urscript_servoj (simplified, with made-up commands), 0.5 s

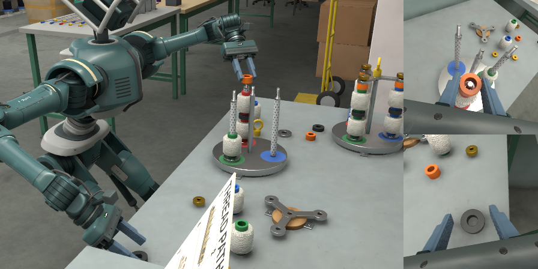R joints 77 98 -93 85 -48 37 -55, 449 -583 35, 71 22 -67, 29 -96 0, 63. L joints 106 45 -82 106 -85 59 16, 514 64 262, 48 -57 -67, -77 -64 -1, 35. Torso joints 234. Base. Camera 879 -1309 698, -32 85 -41, 93 36 0
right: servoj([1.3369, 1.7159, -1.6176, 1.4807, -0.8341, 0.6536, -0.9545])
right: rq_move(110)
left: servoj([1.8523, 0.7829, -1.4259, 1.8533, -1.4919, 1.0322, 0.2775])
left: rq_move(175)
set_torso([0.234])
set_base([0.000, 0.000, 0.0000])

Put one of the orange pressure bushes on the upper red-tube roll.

right: servoj([1.3239, 1.6982, -1.6614, 1.4630, -0.7698, 0.6138, -1.0230])
right: rq_move(224)
left: servoj([1.7976, 0.8031, -1.4519, 1.8972, -1.5554, 0.9796, 0.2976])
left: rq_move(128)
